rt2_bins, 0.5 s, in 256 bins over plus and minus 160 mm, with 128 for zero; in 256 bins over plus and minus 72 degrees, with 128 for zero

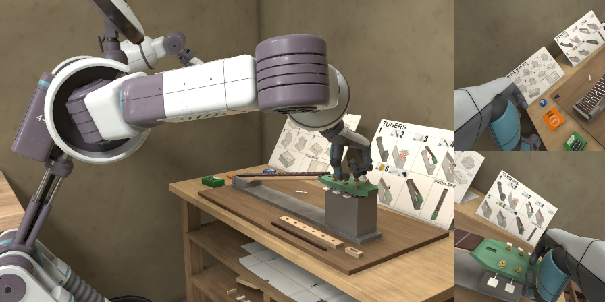R 724 -231 184, 6 -1 -100, 100 3 6, 5, tips 24 40 133, 26 77 135, 9 54 93. L 561 517 352, 1 0 -100, -100 0 -1, 42, tips 22 -16 147, 21 -101 148, 9 -55 93. Base. Camera -19 -1274 566, 33 92 -23, 94 -35 -4

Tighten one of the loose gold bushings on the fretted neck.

0 126 144 119 128 128 172 243 128 128 128 128 128 128 128 128 128 128 128 128 128 128 128 166 128 128 128 128 128 128 128 128 128 128 128 128
